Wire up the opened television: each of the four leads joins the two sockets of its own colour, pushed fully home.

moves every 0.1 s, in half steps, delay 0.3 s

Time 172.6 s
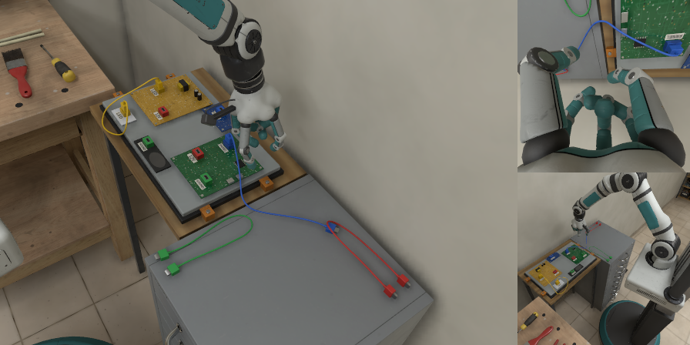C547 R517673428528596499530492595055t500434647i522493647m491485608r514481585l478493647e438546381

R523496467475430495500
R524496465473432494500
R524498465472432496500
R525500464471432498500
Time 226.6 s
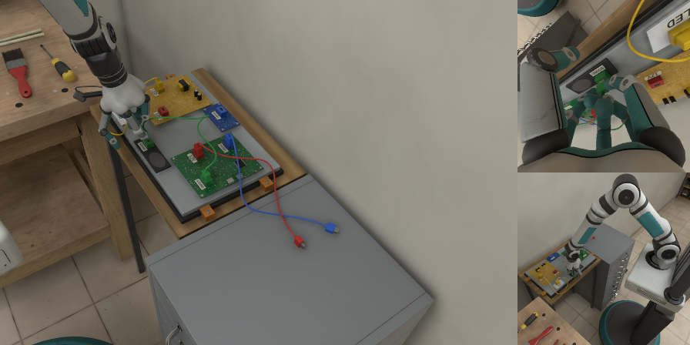C547 R445694455525597501582478554055t500434647i511499645m490485610r514481586l480500649e410547403

R500506496
R499506497
hold
hold
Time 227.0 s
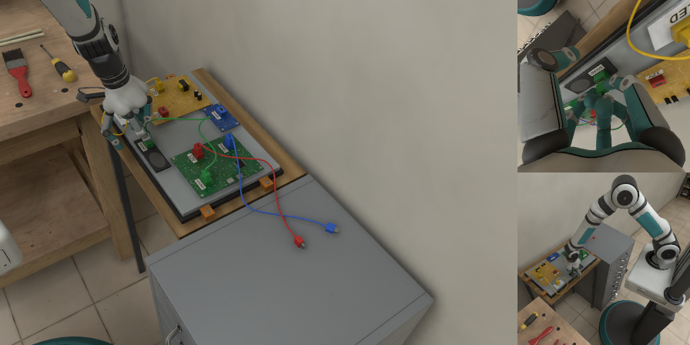C547 R446695456526597501582478553055t500434647i511499645m490485610r514481586l480500649e411548403

hold
hold
hold
hold
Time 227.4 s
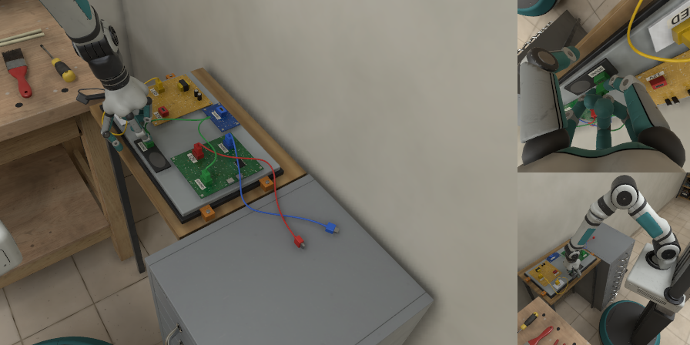C547 R445696456526597501582477553055t500434647i510499644m490485610r514481586l480501649e411548404

R502502497493502512500
R503502495487502523500
R502504497485502531500
R502504497485502531500
R499502497491500520500
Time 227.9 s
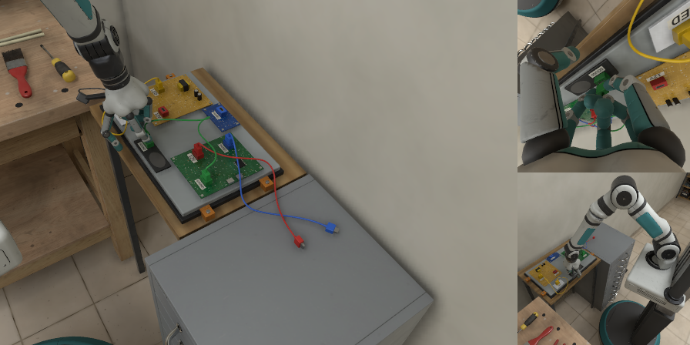C547 R446696455520598498583484553055t500434647i510499644m490485610r514481586l480501649e413550404

hold
R496502495499500502500
hold
hold
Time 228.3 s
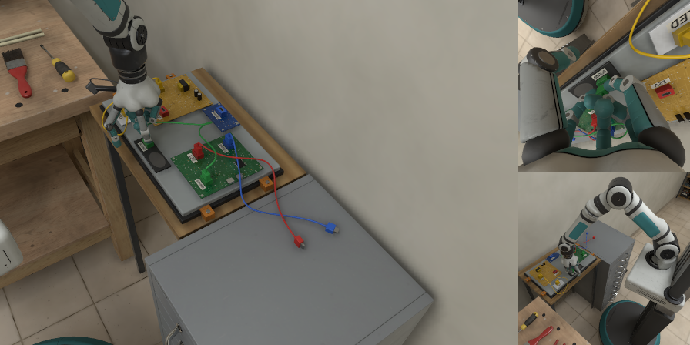C547 R446696455504599490585502553055t500434647i510500644m490485609r514481586l480501649e417552405

hold
Rm497498493
Rm502504510
hold
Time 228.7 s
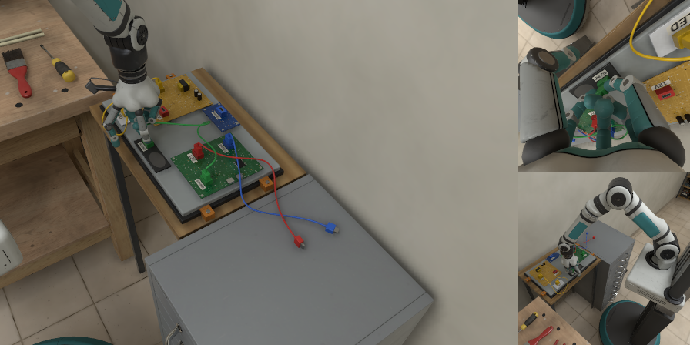C547 R445696455504599489585503553055t500434647i510500644m490485609r514481586l480501649e417553405

Rm502504509
Rm502503508
Rm501503507
Rm501503507
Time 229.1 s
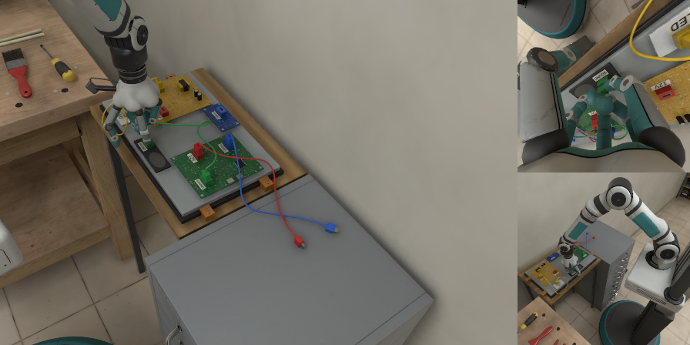C547 R445696455504599489585503553052t500434647i510500644m492489619r513482591l480501649e417553405

hold
hold
hold
R501506498
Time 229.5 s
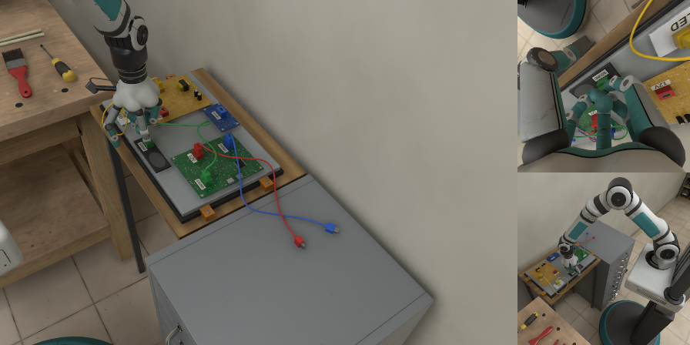C547 R445696455504599489585503553050t500434647i510500643m493491626r513483593l479501649e417553405

R500508500
R500510500
R499512497
R499514497
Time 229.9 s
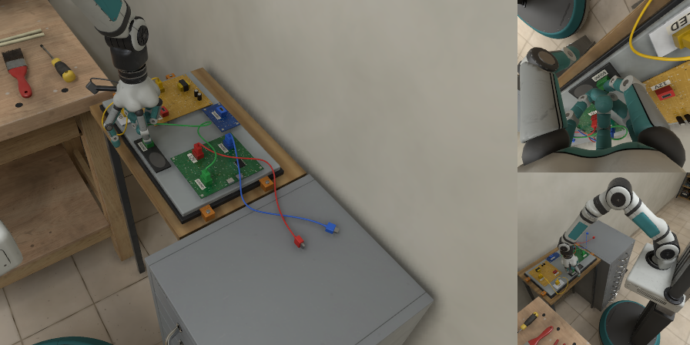C547 R445696455504599489585503553050t500434647i509500643m493491627r513483593l479501649e417553406

R499516497
R501514498
R501514498m503504507
R501516498m504506509
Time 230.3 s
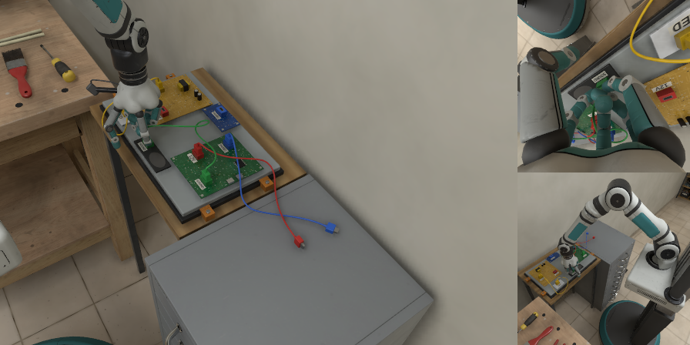C547 R445698455504599489585503553050t500434647i507499642m493490626r513483593l477501649e417554406

R501516498i494502497m506509511
Ri493502497m508514514
hold
Rm507515514
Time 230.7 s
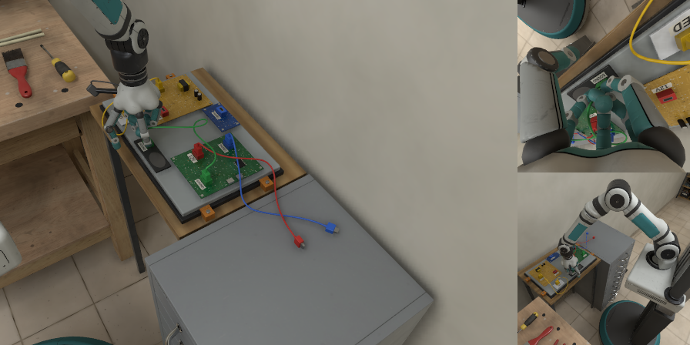C547 R445698455504599489585502553052t500434647i506498641m492488625r513483593l477500650e418555407

hold
hold
hold
R503516499
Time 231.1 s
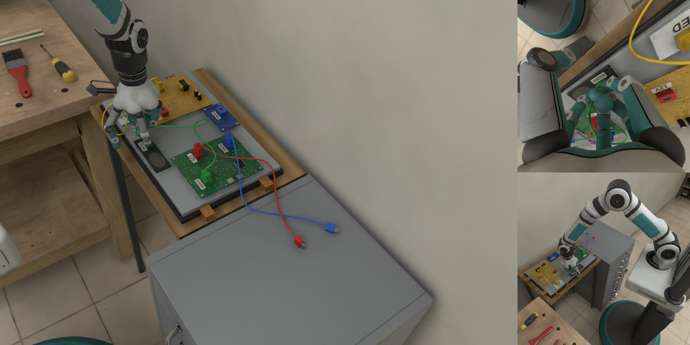C547 R445698456504599489585502553051t500434647i506498642m493489625r513483593l476500650e417555407

R503518502
R502518504
R502516504
R503516502
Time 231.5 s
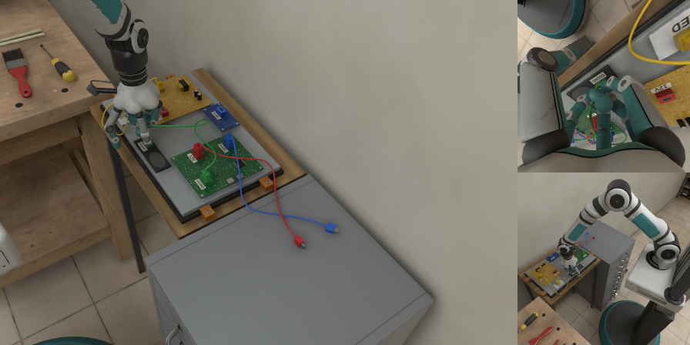C547 R445699456504599489585503553051t500434647i506498642m493489626r513483593l476500650e418555407

R503516499
R501516498m503505508
Rm504505508l517501493
R499518497
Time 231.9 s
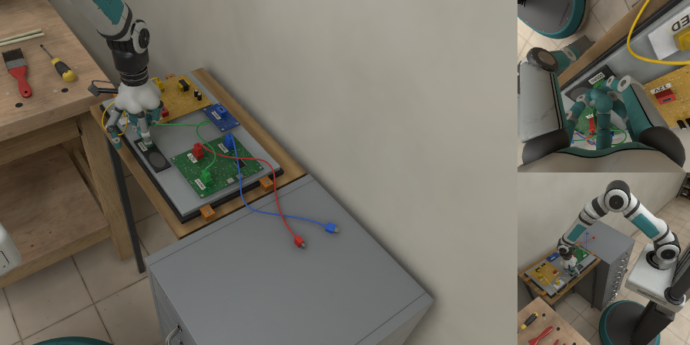C547 R446699456504599489585503553049t500434647i506498643m493491627r513483593l476500650e418556407

R499518497m506508510
Rm508510512
Rm510511513
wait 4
R498516499500500500500
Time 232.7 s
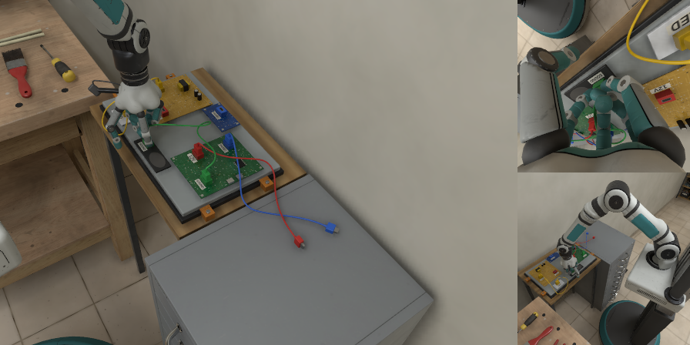C547 R446699457504599488585503553050t500434647i506497643m493490627r513483593l475499650e418556408

R498512499
R500504500
R500498500
R500494500m502503504
R498494499m502505507
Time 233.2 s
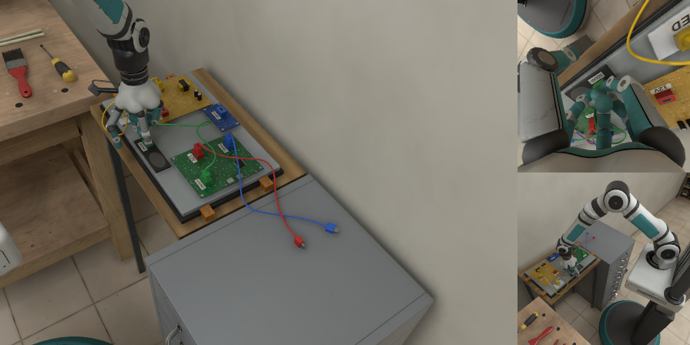C547 R446699457504599487585503553050t500434647i506498643m493491628r513483593l476499650e418556408

Ri491502494m502507507l516502493
Ri490502493m501508508
Ri489503492m502510509
Ri488503492m502512510l516501494
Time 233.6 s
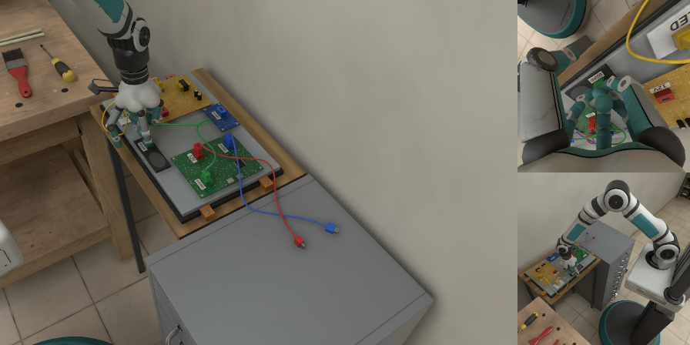C547 R446698457504599488585503553049t500434647i507498643m495491630r513483593l476499650e417555407

R501498498
Ri505498501m498496493l501490499
Ri508497501m496493490l496483499
Ri508496501l496483499
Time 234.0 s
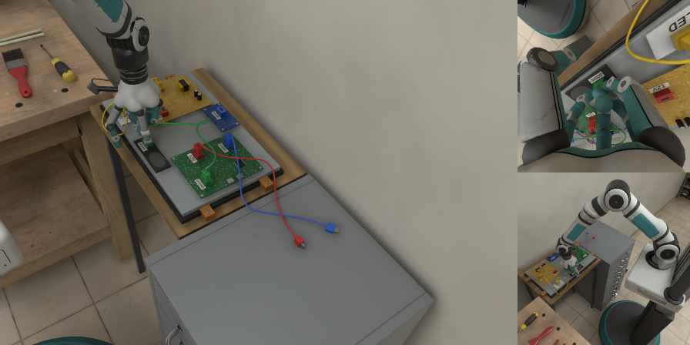C547 R445698457504599488585503553048t500434647i505500642m494493631r513483593l475500651e417555407

Ri508497500m497496494l496485498
Ri510496501l505503496
Ri509497503l507509497
Ri506498503l506511498
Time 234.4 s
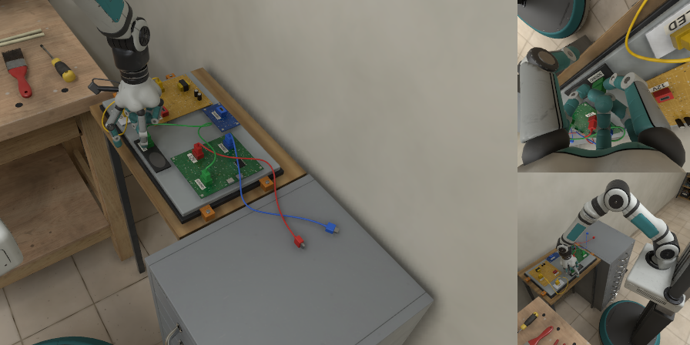C547 R446698457504599488585503553053t500434647i514496643m491487623r512483593l471481649e417555407

hold
Rl502504500
Ri500500501l503506499
Rl505509499
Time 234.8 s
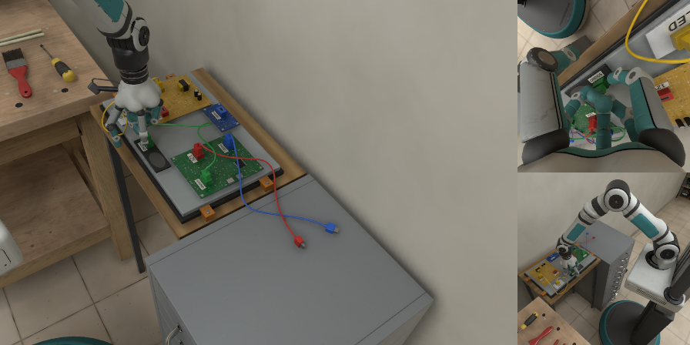C547 R445698457504599488585503553053t500434647i521493646m491487623r512483592l477490647e417555407

Rl505510498
Rl506509497
Rl506508496
R503488499l505507495
R505470499l504505496
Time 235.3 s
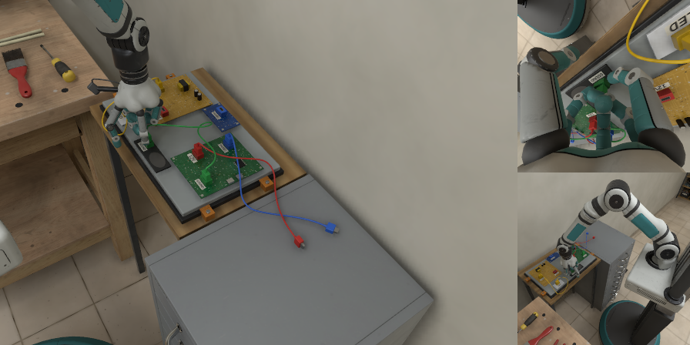C547 R445698456504599488585503553053t500434647i522493647m491487623r512483592l479494648e417555407

R511450497l502503496
R513432494500498500500l501502497
R519418483495492501500l498497501
R532404477490482506500l497496503
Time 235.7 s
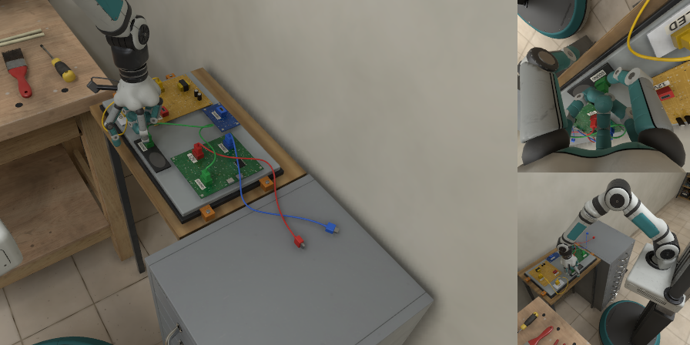C547 R446694456504599488585503553053t500434647i522493647m491487623r512483592l481497645e417551404

R553408468486472508500
R573426456482468508500l499498502
R588450447480464507500
R597474443479462509500
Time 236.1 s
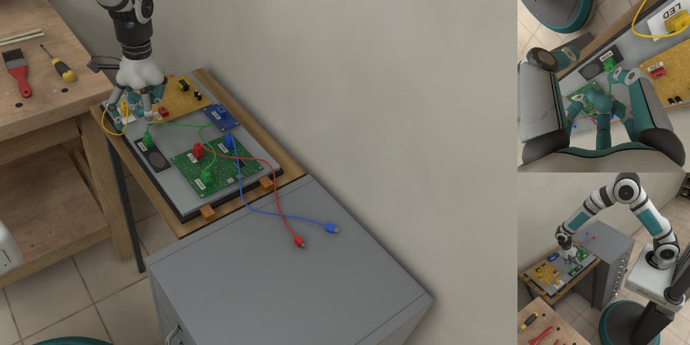C547 R452676453503599484579508561053t500434647i521493647m491487623r512483592l479495645e417543396

R599488439478460510500
R599494439476460509500
R598498441477458508500
R598498441477456508500
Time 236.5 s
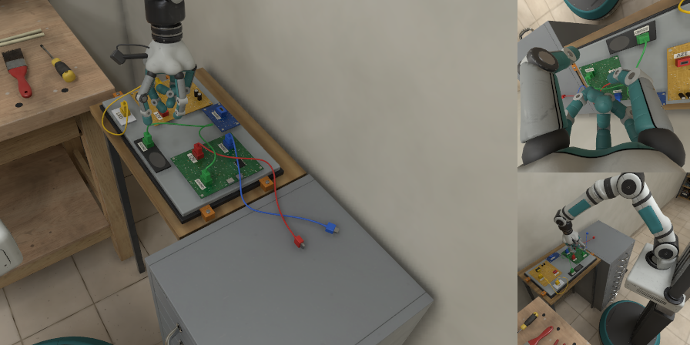C547 R474666440502595468555525579053t500434647i521493647m491487623r512483592l479493647e425545393

R598500441476456509500
R598504441476456509500
R595516439477456508500
R589534440479458509500
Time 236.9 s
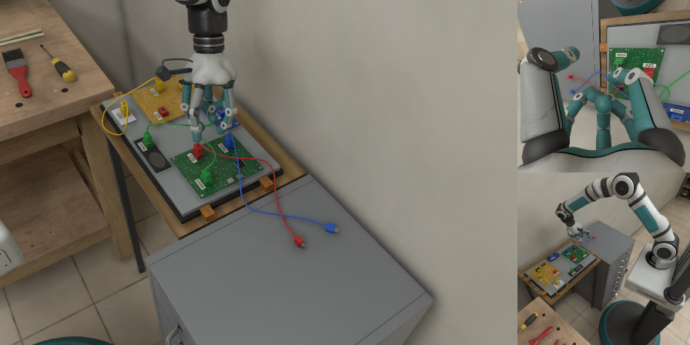C547 R493666428507590456530540587053t500434647i521493647m491487623r512483592l479493647e434552393

R580556444479460509500
R568578449480460507500
R555592456481462505500
R542598462483466506500
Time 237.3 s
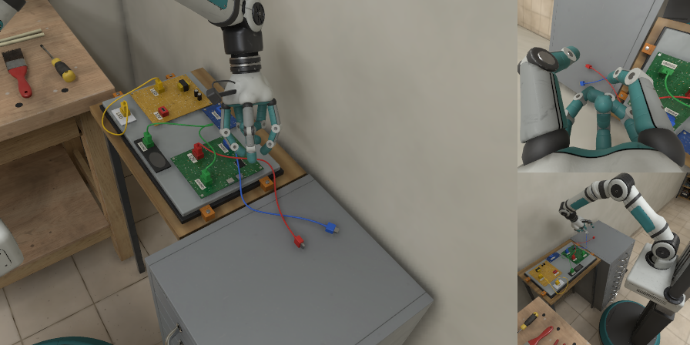C547 R513671416516582445498556583053t500434647i521493647m491487623r512483592l479493647e444561393

R532590468486472504500
R524574474492480502500
R518556480495486501500
R512540486497492501500
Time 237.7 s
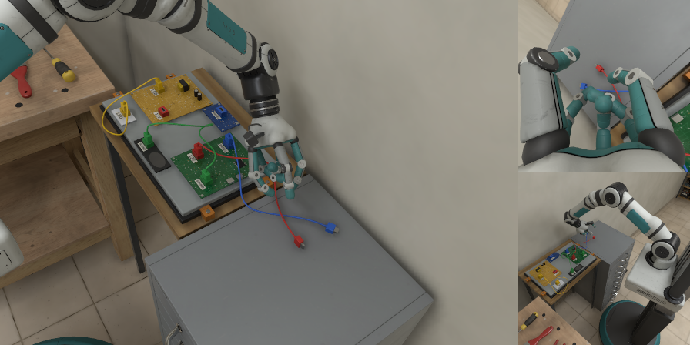C547 R525690406526575439474566571053t500434647i521493647m491487623r512483592l479493647e452575395

R508526491
hold
hold
R498498499
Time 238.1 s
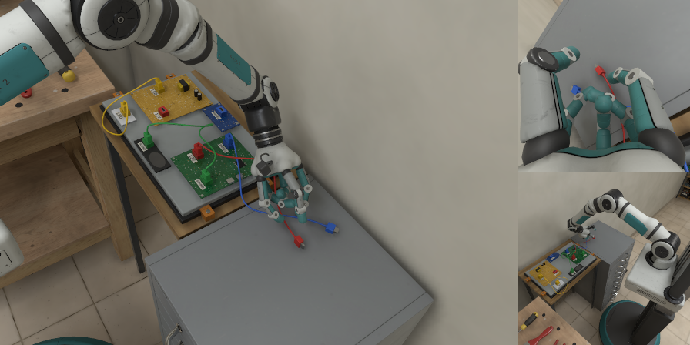C547 R529701402530573439467568566053t500434647i521493647m491487623r512483592l479493647e455582396

hold
hold
hold
R499504493500496500500
R503512486500494500500
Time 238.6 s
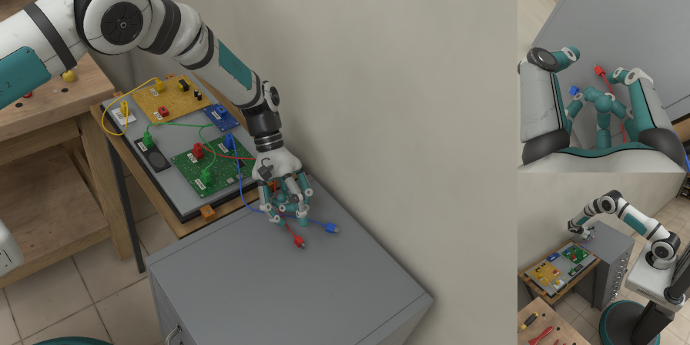C547 R530702402530573439467568566053t500434647i521493647m491487623r512483592l479493647e455583396

R507518479501486498500
R508524474501480498500
R509526475501484498500
R511526476501490498500
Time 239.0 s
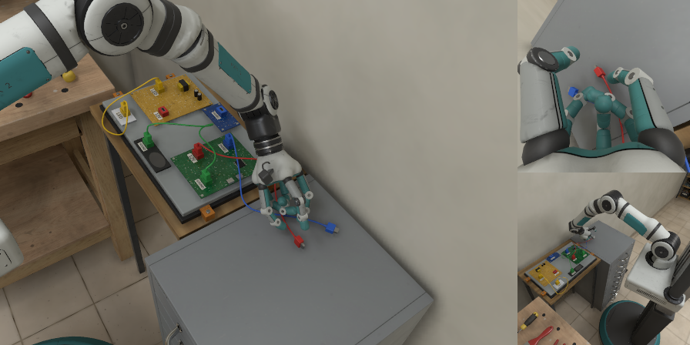C547 R531704400534573441464568564053t500434647i521493647m491487623r512483592l479493647e455583395

R511520481
R507512488
R502506492
hold
